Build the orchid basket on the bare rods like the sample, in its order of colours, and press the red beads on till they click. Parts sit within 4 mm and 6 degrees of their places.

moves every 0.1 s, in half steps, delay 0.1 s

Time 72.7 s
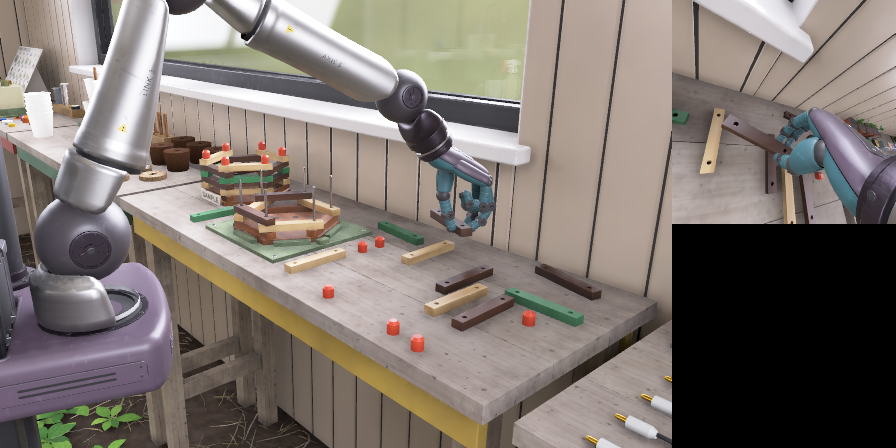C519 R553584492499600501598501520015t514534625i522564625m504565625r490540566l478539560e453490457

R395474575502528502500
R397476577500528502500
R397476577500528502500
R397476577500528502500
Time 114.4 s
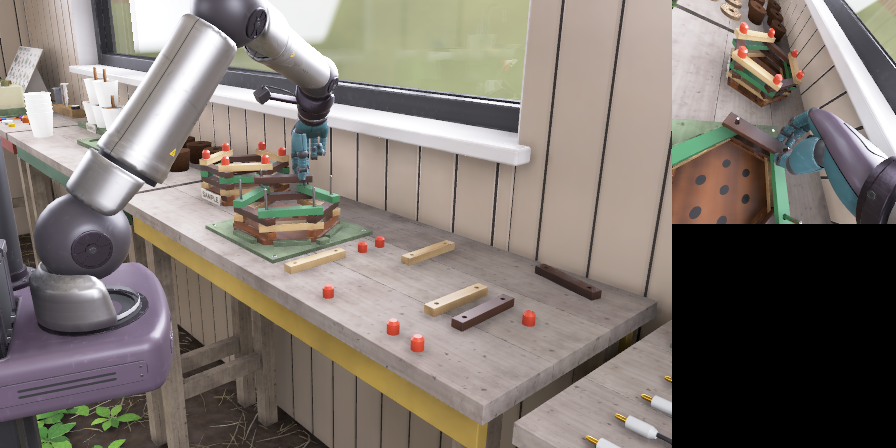C519 R488584570496600496485503599015t514535625i522565625m503565625r490540566l478539560e470502466

hold
hold
Rt500511497i500495499m500495498
R500492498t500504499i500498499m500498499
R500472498t500499500i500501500m500501500
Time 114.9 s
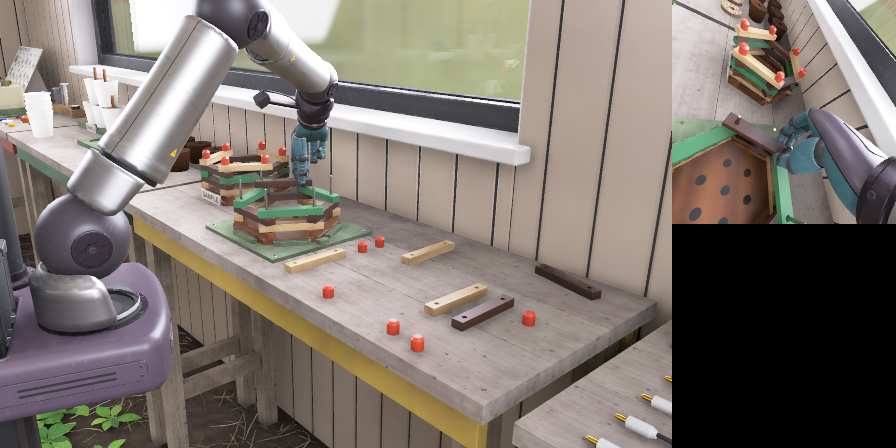C519 R488585570496600496485503599015t514535625i522565625m503565625r490540566l478539560e471502466

R502448496t500497500i500503500m500503500
R511426487502510500500t500495500i500505500m500505500
R526420474502520498500t500487499i500509500m501509500
R553446450500526498500t500490499i501504500m502505500
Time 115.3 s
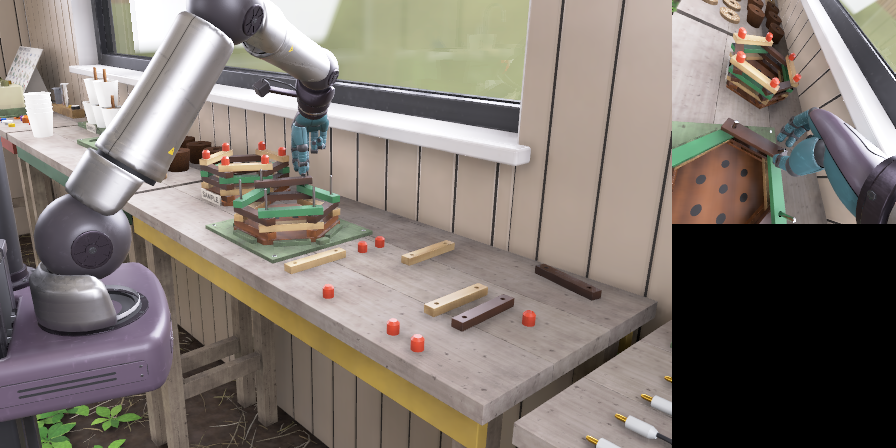C519 R488578569496600497486503599022t514531625i522568625m503568625r490540566l478539560e469500464

R578484431500530500500t501494499i501500500m503500500
R595512415500530500500
R600520411502530500500t500501500
R600520411500530498500t500501500
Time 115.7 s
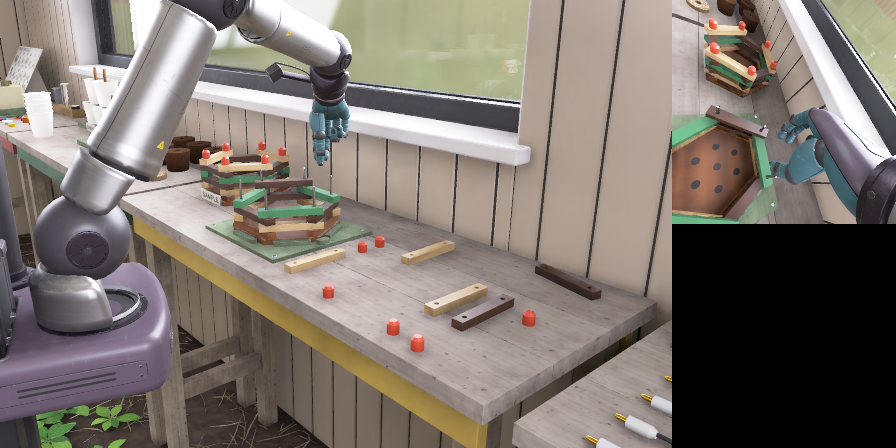C519 R503573557496600498506502600034t515522624i523571625m506572625r490540566l478539560e466495455

R600520411500532498500
R600520411500532498500
R598520411500530498500
R600520411500530498500
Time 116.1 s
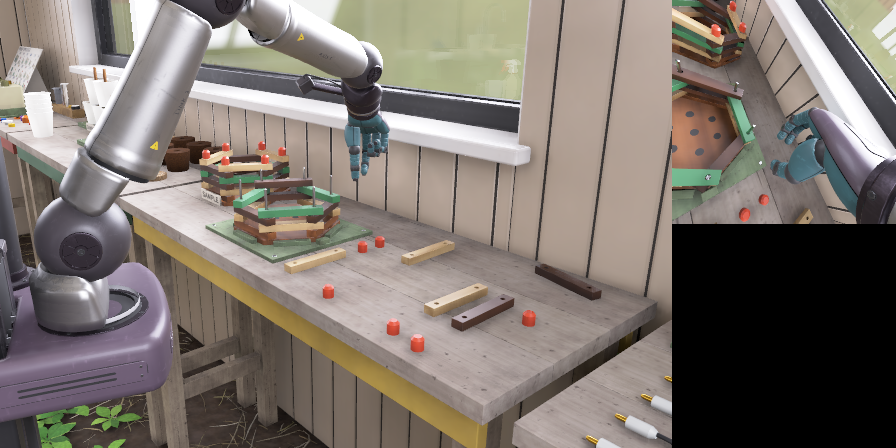C519 R521577542497600499525502597033t515523624i523571625m506571625r490540566l478539560e467495449

R600522411500530498500
R600522411500530498500
R600520411500530498500
R600520411500532498500
